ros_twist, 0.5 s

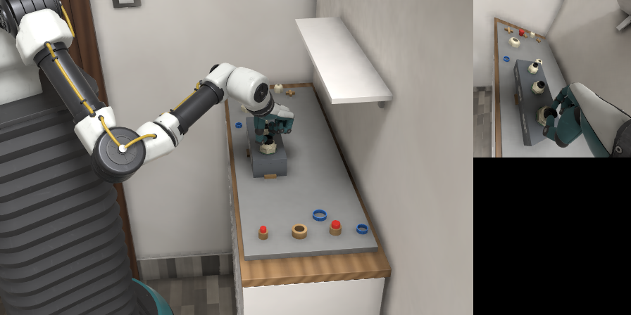R 458 -374 95, -1 4 -100, 96 28 1, 7, tips 18 31 106, 18 60 107, 6 44 66, -10 41 60, -21 40 54. Base. Camera -264 -1292 796, 47 70 -54, 81 -58 -3

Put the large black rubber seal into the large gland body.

twist: {linear: {x: 0.000, y: 0.002, z: -0.014}, angular: {x: -0.05, y: -0.01, z: 0.00}}
gripper: {position: 0.005}
thumb: {thumb_x: 0.000, thumb_y: 0.000, thumb_z: 0.000}
index: {index_x: 0.000, index_y: 0.000, index_z: 0.000}
middle: {middle_x: 0.000, middle_y: 0.000, middle_z: 0.000}
ring: {ring_x: 0.000, ring_y: 0.000, ring_z: 0.000}
little: {little_x: 0.000, little_y: 0.000, little_z: 0.000}
cmd_vel: {linear: {x: 0.000, y: 0.000}, angular: {z: 0.000}}
